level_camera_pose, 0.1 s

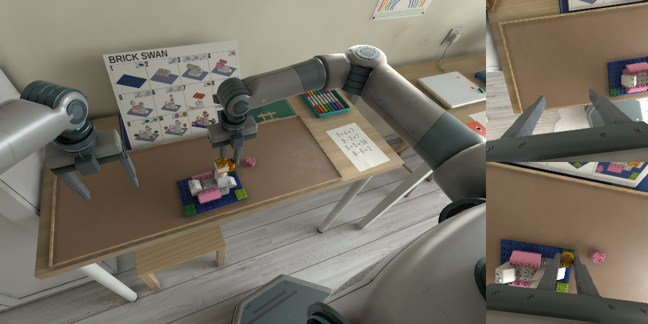R 13 651 484, 0 100 0, 93 0 38, 30. L -276 560 322, 1 100 1, 93 -1 37, 100. Camera 713, 7 80 60, 100 -8 0
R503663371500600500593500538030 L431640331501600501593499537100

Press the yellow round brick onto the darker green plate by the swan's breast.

R503663371500600500593500538020 L418640323500600501593500537100
